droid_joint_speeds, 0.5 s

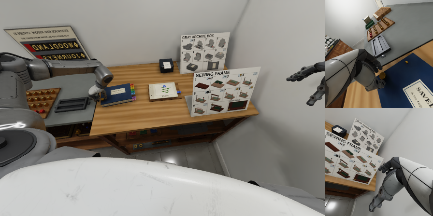R joints 6 136 -28 134 73 -18 60, 488 -465 1253, 0 0 -100, 100 0 0, 104, tips 9 -10 133, 25 112 135, 7 113 135, -11 113 131. L joints 59 70 -85 81 -114 89 -36, 526 523 942, 1 1 -100, 41 -91 -1, 33, tips 15 -26 134, 25 -75 135, 7 -75 135, -11 -44 71. Torso joints 880. Base. Head 9 57. Camera 124 11 1565, 53 9 -84, 16 -99 0

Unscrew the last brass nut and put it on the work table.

[-0.01, 0.00, 0.01, -0.01, 0.01, 0.00, -0.01, 0.00, 0.000, 0.000, 0.000, 0.000, 0.000, 0.000, 0.000, 0.000, 0.000, 0.000, 0.000, 0.000, 0.03, 0.44, -0.28, 0.66, -0.85, -1.09, -1.15, 0.68, 0.000, 0.000, 0.000, 0.000, 0.000, 0.000, 0.000, 0.000, 0.000, 0.000, 0.000, 0.000, -0.001, 0.000, 0.000, 0.000, 0.00, 0.00]
